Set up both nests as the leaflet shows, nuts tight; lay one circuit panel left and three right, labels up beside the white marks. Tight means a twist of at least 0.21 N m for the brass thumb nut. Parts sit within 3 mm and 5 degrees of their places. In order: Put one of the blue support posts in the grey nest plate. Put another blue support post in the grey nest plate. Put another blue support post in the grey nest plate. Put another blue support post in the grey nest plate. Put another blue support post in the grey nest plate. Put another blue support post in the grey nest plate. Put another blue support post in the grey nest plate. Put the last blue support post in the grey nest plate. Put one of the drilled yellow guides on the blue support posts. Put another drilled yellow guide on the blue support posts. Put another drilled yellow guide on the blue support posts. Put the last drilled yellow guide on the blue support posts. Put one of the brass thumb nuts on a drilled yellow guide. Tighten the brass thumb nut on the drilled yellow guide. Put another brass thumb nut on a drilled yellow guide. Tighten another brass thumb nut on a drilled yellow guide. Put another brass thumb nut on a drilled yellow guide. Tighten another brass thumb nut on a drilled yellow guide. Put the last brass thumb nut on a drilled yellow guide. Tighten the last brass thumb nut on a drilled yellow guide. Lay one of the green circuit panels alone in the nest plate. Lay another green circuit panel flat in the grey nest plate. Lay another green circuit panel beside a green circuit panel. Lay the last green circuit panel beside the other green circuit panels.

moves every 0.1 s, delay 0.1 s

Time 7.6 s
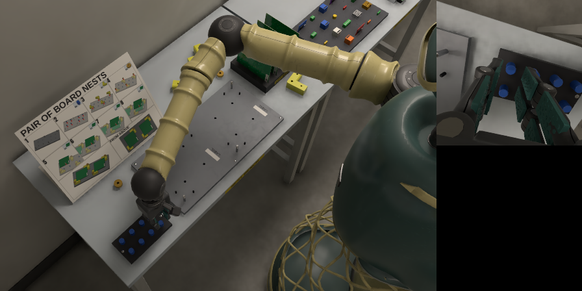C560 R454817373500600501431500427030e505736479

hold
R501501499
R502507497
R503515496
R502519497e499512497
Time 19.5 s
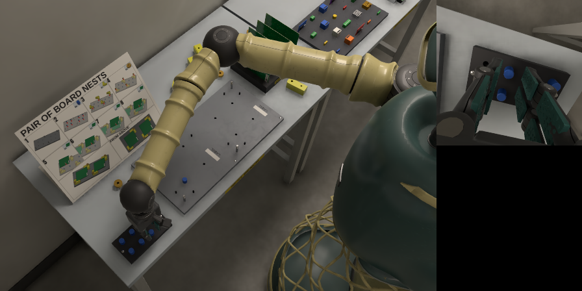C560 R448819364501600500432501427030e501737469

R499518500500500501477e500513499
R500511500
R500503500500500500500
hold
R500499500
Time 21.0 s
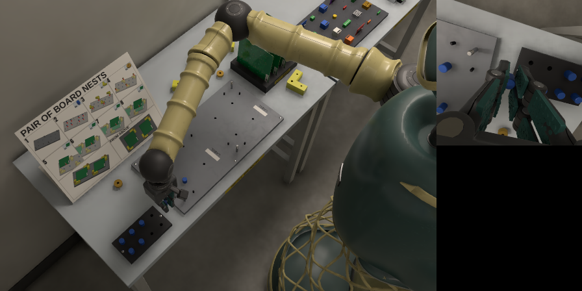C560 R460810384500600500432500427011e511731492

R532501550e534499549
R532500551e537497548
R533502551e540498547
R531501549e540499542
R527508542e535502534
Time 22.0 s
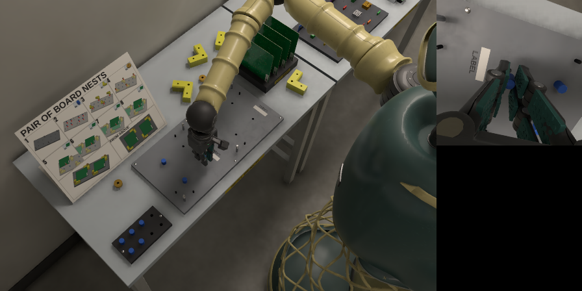C560 R487820425501600500432500427011e542733528

R501512500
R500511500
R500507500
hold
hold
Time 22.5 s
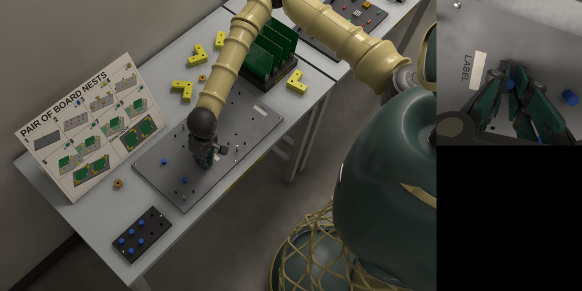C560 R487826425501600500432501427011e541736527

R500500500
hold
hold
hold
R500500499500500500519
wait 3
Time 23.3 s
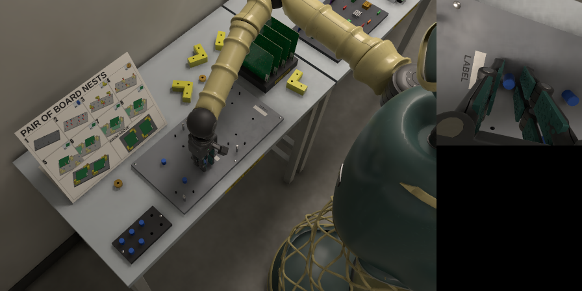C560 R487826425501600500432501427030e541736527

R500497500
R500490500
R499482498
R496473494e498489498
R489472486
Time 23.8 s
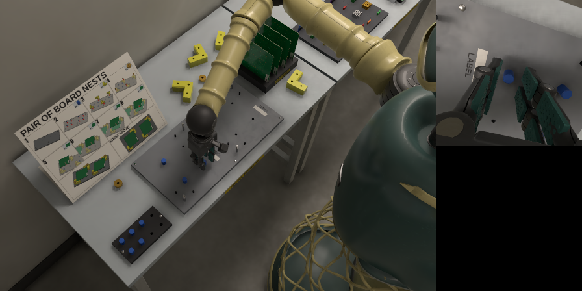C560 R487821425501600500432500427031e542733528

R477482474
R467492463e464496465
R463498457e461502459
R463499455e463504458
R463500456e465505456
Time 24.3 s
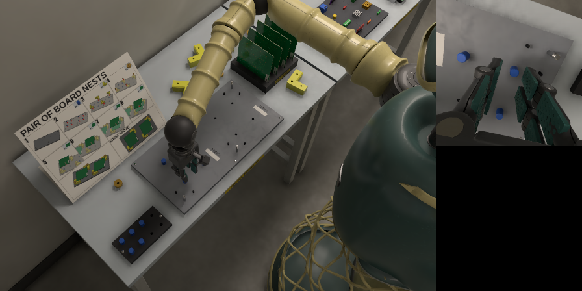C560 R472814408501600500432501427031e528729514

R462500456e468503456
R462501456e470504454
R462501456e473504454
R462500457e475506453
R465501460e479507456
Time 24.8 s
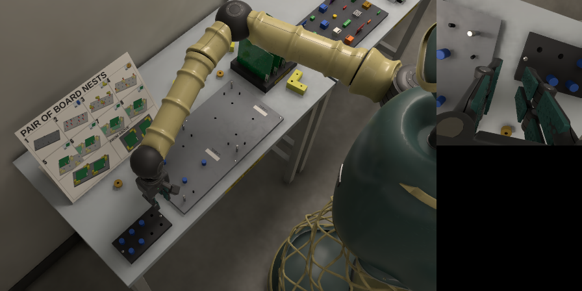C560 R451814385502600500432501427031e510732490

R471503467e483505461
R480507476e490506474
R490509488e495507487
R497509497
R500505501
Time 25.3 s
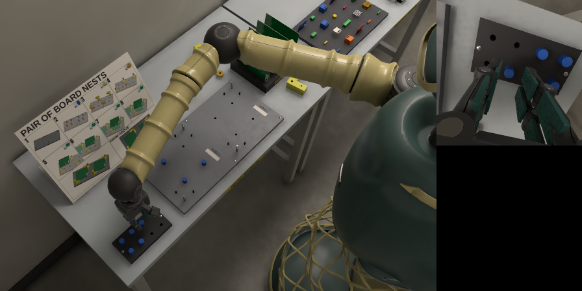C560 R440817372501600500432501427031e502735472

hold
R500500500
hold
R500503500
R500511500
R500517500
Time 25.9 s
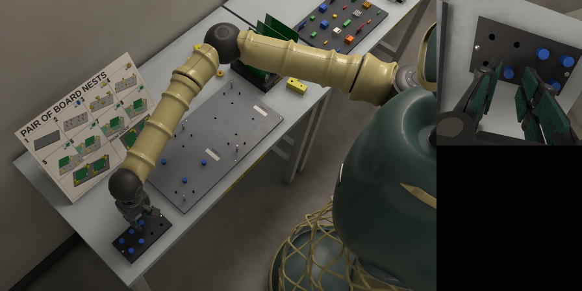C560 R440818372501600500432501427031e502736472

R500519500e500513499
R499516500500500500477e500511499
R500509500
hold
hold
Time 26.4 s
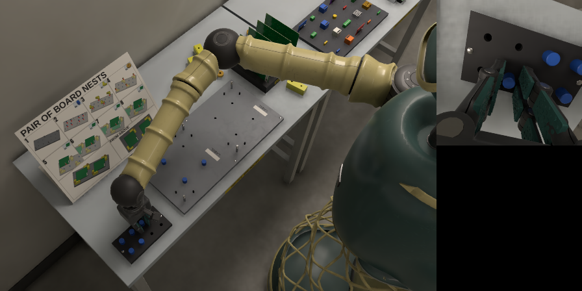C560 R439826372501600500432501427012e502740471

hold
R500500500500500500495
R500497500
R500489500
R501478502e500490505
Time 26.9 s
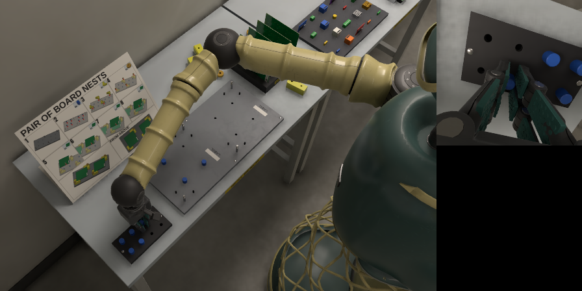C560 R440826372501600500432501427011e502740471

R503467506e503484510
R506466515e507480518
R513476532500500500500e514485534
R519487547e522490548
R522495556e526494552
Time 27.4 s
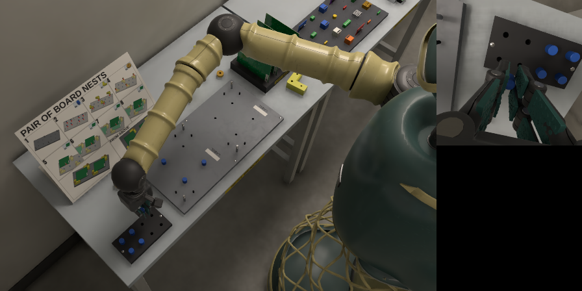C560 R443812379500600500432500427011e505732480

R524500557e528497550
R522499556e530496548
R523501556e532497546
R523501557e536499547
R523500557e539498546
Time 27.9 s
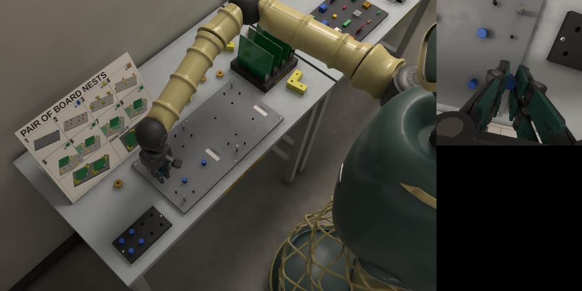C560 R455810409500600500432500427011e522730507

R523501557e539499541
R522503554e540501539
R519508546e534503531
R514516534e524506520
R507526518e511511510
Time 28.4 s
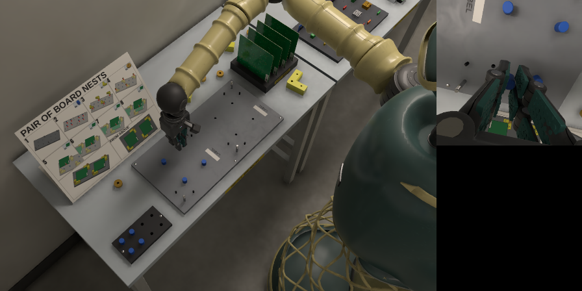C560 R467812437500600499432500427011e542730528

R502527506e502513502
R500521500
R501517499
R499510500
R500509500
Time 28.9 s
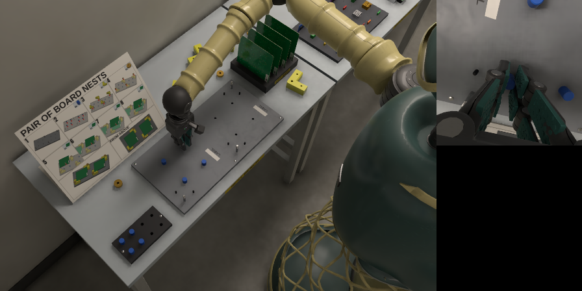C560 R469824442501600500432500427011e545735530

R500506500
hold
hold
R500500500500500500519
hold
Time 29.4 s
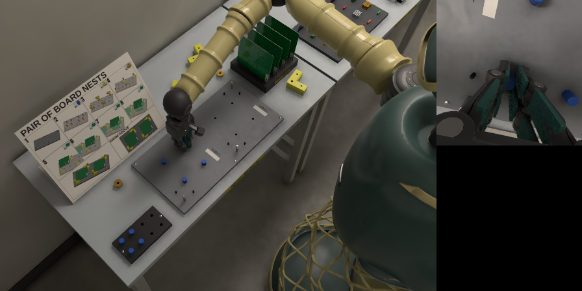C560 R469826442501600500432500427011e545736530

hold
hold
hold
R500493500
R500484499e501495503
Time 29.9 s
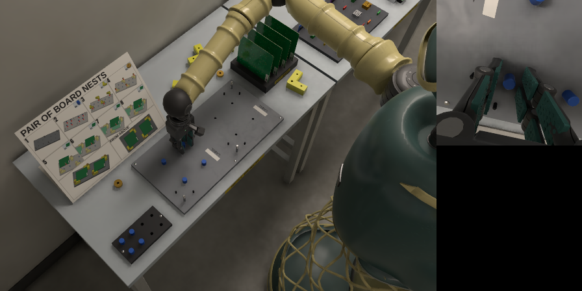C560 R469826442501600500432500427030e545736530

R499475494e499491499
R497470487e495488496
R490475470e480489483
R486489454e468496472
R482497444e460500462
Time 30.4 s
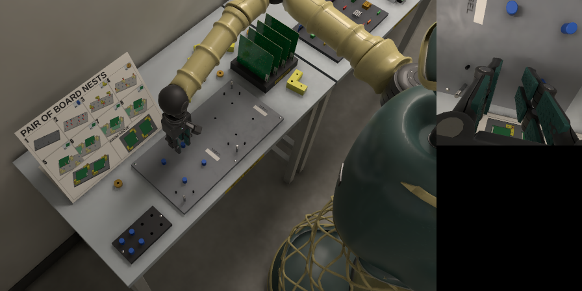C560 R466814433501600500432500427030e541731527

R481500442e461501460
R482500443e463501458
R483500442e465501456
R482500442e468503456
R482500442e469505453
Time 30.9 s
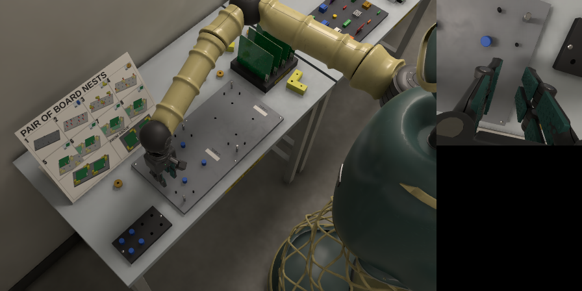C560 R456814403501600500432501427030e520731505

R482500443e472503452
R482500443e474503450
R482500442e476506448
R482500443e480505450
R485503450e484506455
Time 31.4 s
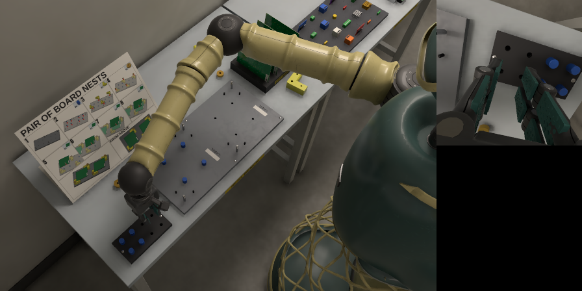C560 R446814372501600500432501427030e504733478

R488504460e487505462
R493507476
R497510490
R498506499
hold
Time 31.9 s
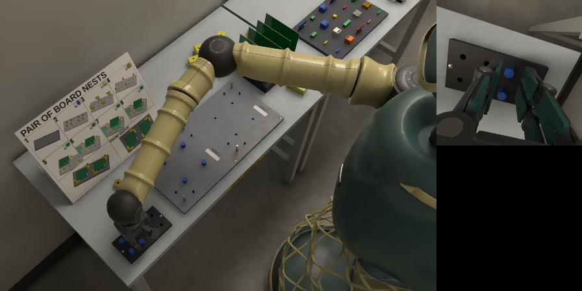C560 R441817357501600501432501427030e498736460

hold
R500508500
R500517501
R500521501e500514499
R500518500500500500477e501514501
